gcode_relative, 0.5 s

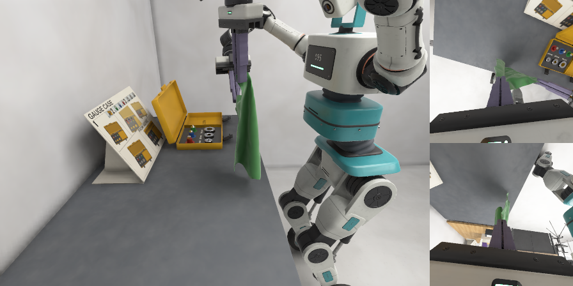R 433 17 270, -1 68 -73, -100 1 3, 2. L 448 210 380, -6 -8 -100, 38 -92 5, 2. Base. Camera 546 845 497, -3 -90 -43, -100 5 -3

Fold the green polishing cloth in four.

T1 G91 G1 X2.8 Y-46.5 Z71.1 A-18.0 B-0.7 C-1.9 S0.0
T2 G91 G1 X4.1 Y1.0 Z-3.8 A0.0 B2.7 C35.3 S0.0
